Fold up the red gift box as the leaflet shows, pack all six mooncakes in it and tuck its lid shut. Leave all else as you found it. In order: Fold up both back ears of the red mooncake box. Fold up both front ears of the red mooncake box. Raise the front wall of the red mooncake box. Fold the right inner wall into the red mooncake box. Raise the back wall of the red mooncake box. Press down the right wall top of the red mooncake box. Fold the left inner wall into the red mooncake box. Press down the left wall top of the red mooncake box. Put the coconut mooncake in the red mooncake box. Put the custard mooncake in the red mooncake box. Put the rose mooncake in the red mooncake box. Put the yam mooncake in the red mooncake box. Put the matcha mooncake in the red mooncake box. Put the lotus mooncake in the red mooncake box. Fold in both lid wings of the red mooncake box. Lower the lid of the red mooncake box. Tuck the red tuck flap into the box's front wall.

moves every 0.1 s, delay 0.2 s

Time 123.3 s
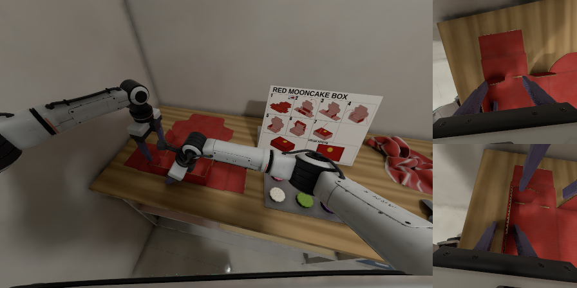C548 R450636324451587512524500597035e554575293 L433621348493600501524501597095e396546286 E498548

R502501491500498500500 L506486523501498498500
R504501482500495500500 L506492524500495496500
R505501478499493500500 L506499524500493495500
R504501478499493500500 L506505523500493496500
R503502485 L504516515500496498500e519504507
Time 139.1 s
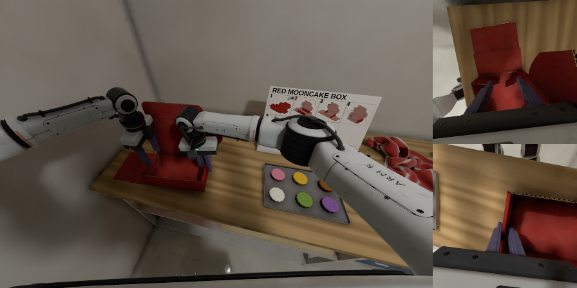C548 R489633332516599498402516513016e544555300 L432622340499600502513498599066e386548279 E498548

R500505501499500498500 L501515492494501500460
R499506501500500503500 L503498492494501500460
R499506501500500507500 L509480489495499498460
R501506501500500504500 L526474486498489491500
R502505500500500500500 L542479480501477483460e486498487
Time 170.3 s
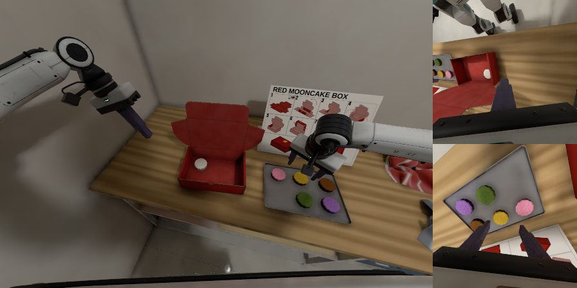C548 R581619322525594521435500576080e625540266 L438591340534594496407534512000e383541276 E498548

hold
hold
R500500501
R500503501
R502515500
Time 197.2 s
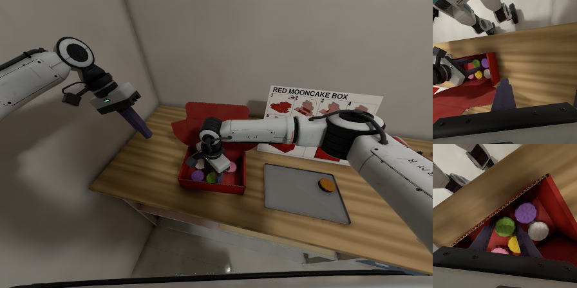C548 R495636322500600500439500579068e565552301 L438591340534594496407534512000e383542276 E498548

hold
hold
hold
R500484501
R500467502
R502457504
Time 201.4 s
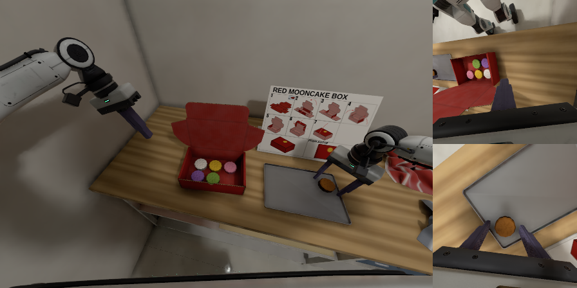C548 R609636315500600500439500579080e633542248 L438592340534594496407534512000e383542276 E498548

hold
hold
hold
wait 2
R500486500
R498471500
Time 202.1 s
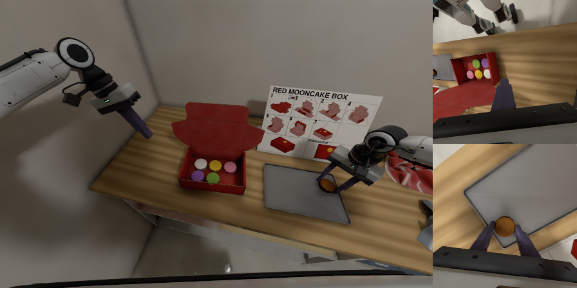C548 R609636314500600500439500579055e633542248 L438592340534594496407534512000e383542276 E498548

R488461500e502490498
R475459501
R459461501
R445466500
R438471499500499501500
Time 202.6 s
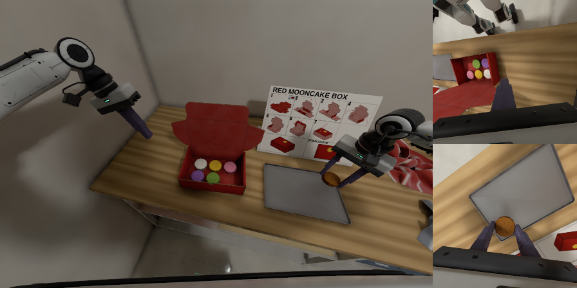C548 R603620315500600501439500579055e633538247 L438592340534594496407534512000e383542276 E498548

R436475499
R435480500e482493540
R434486500501500500500e475492543
R433493503e468495547
R432500505e461499548
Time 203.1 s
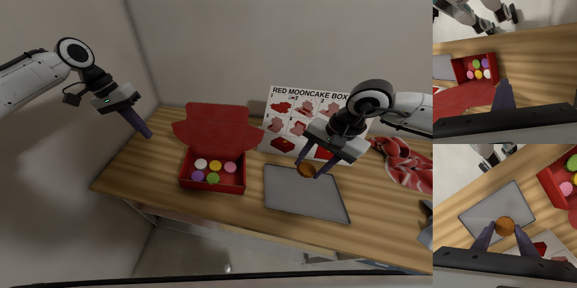C548 R571606314500600501438499579055e626536264 L438592340534594496407534512000e383542276 E498548

R432507508
R434513509
R438517511
R443519511500500501500
R451521510
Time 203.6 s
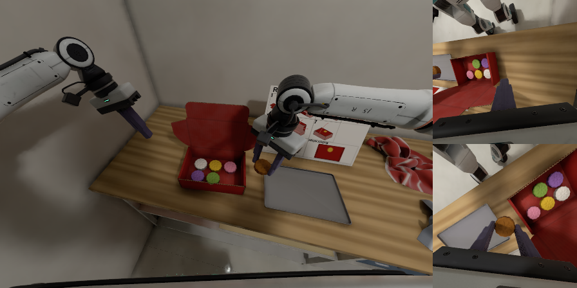C548 R534606317501600501438500579055e603536289 L438591340534594496407534512000e383542276 E498548

R461522509500500501500
R478527505
R493532500500501501500
R501534496
R505533495
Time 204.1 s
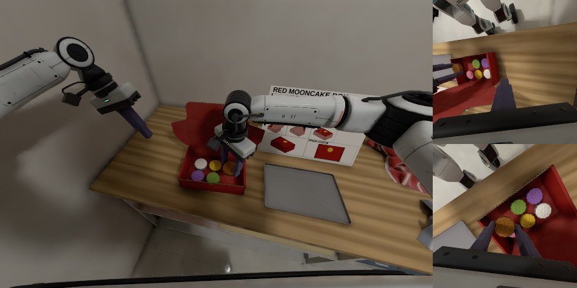C548 R511618321501600500438501579055e582542300 L438591340534594496407534512000e383542276 E498548

R504527497
R502520499
R500513500
R500508500500500500514
R500503500500500500509
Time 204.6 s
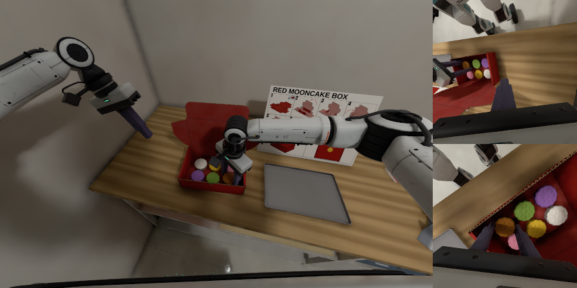C548 R511634320500600500439500579055e582550298 L438591340534594496407534512000e383542276 E498548

hold
hold
hold
hold
hold
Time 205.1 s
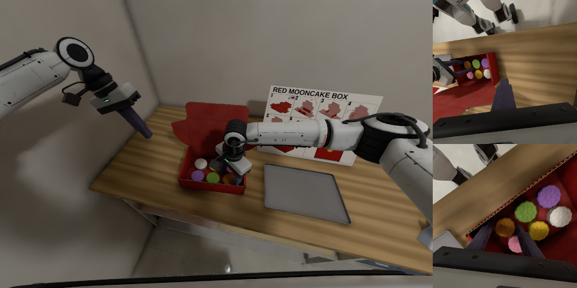C548 R511636320500600500439500579064e581552298 L438591340534594496407534512000e383542276 E498548

hold
R499484501
R498467503e502479503
R496456506500499500500e499476504
R496454507501498501500e502477502
R507454506503491503500
R522454505506482506460 L503498499
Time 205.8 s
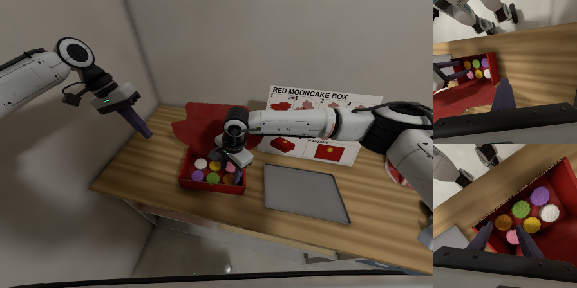C548 R511624321500600500439500579064e582545299 L438592340534594496407534512000e383542276 E498548

R539458506507473509460 L518486496
R551464508507467511460 L534471493
R557472511506466512500 L545463491500500500500
R555480512504470512460 L551459491
R546486511502478509472 L553459495e530478523
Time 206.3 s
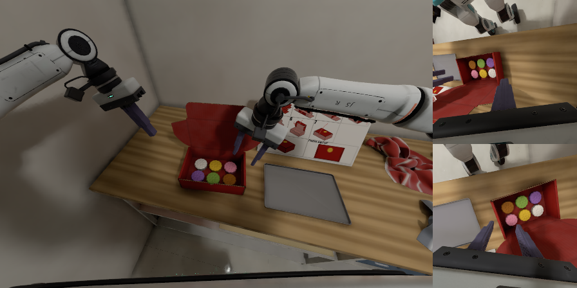C548 R525601325485598508415483549050e604536288 L446586338534594496407534512000e385540278 E498548

R536490509502485506500 L554461501e535475523
R524495506502491503500 L552466511
R513498504501495501500 L550471520
R505499502500498500500 L541481526
L531489528
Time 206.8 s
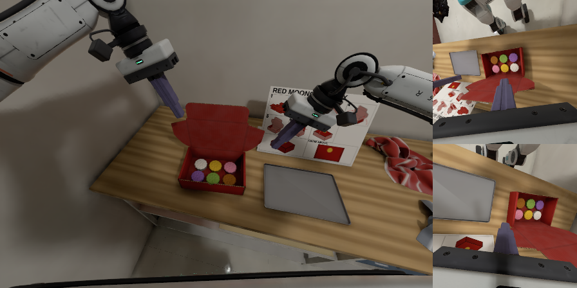C548 R548593330466594505407466514000e621537272 L474565338534594496407534512000e403529291 E498548

R500500500500500500500 L517496523
L506500515
L500501507
L500501503
L500501501
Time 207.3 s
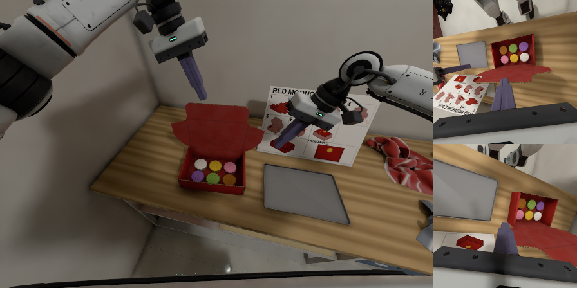C548 R549593330466594504407466512000e621538271 L488559349534594495407534512000e423523297 E498548

hold
L499502500
L500508502
L500515504
L500516502
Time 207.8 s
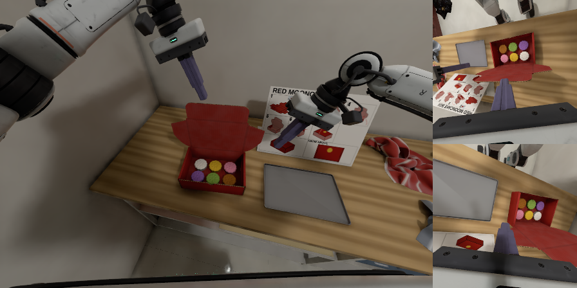C548 R549593330466594504407466512000e621538271 L489560350534594496407534512000e423523297 E498548

L500512498
L499507492
L498508486
L498510482e481506495
L498513480
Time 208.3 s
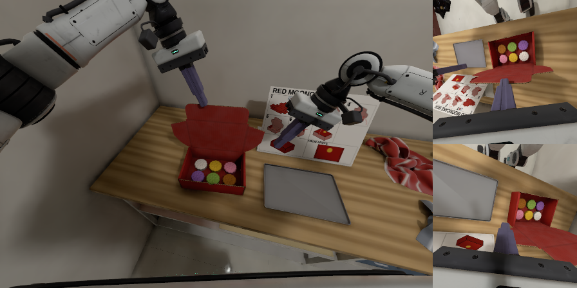C548 R549593330466594504407466512000e621538272 L488565349534594497407534512000e421527297 E498548

L497519479
L497525479
L498533482
L499541488
L499540495
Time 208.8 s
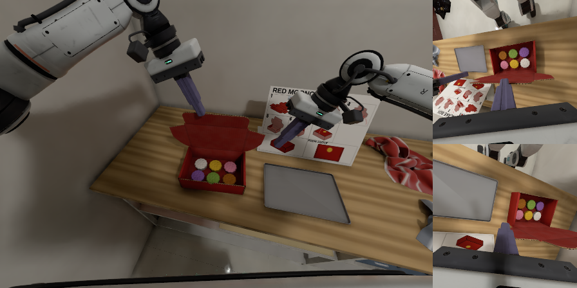C548 R549592331466594505407466512000e622538272 L487567338535594498407535512000e410529295 E498548

L500530499
L500525502
L500519504
L496502496
L491483487
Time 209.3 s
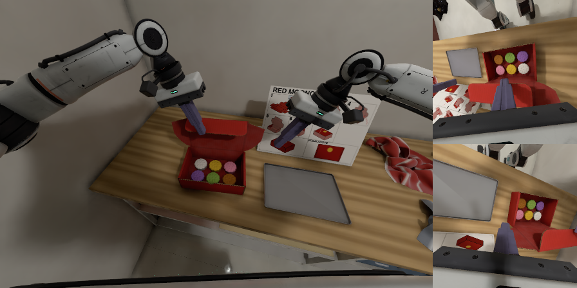C548 R549592330466594504407466512000e621537272 L487584336534594496407535512000e407538293 E498548

Re500499500 L486469488e488483494
L481465494e490480495
L468473503e484487491
L455486510
L445496514
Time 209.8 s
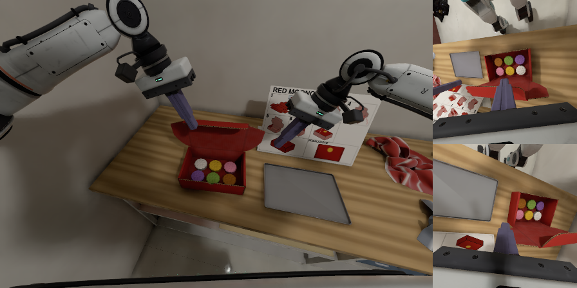C548 R549593330466594504407466512000e621537271 L480572332534594496407534512000e402533290 E498548

L442502516
R500500503 L449507517
R500500507 L460512519
R500500512 L477520521
R499500516 L492526521
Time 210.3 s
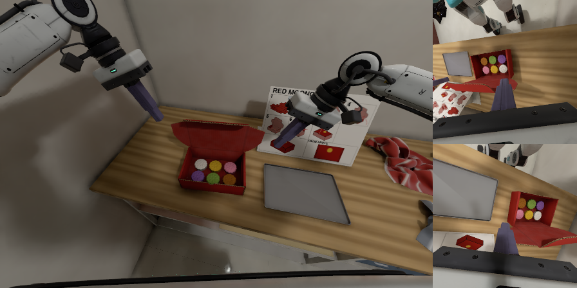C548 R549593331466594504407466512000e621537272 L452572340535594496407535512000e391534283 E498548

R499500518 L501530521
R500500518 L503530522e514508509
R500500518 L502530522e515505510
R499500517 L502528520e516508510
R499500511 L502517512e510506506
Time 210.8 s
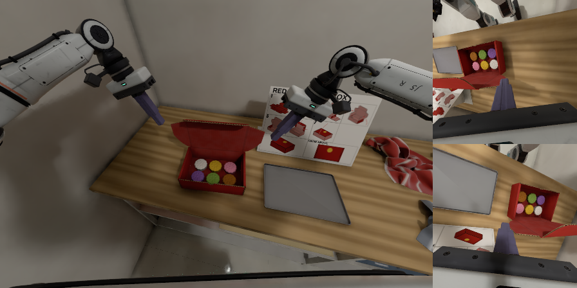C548 R549593339466594504407466512000e617537277 L448585350534594495407535512000e395539287 E498548

L501506504
hold
hold
R493501501 L507500500
R486501502 L514500499
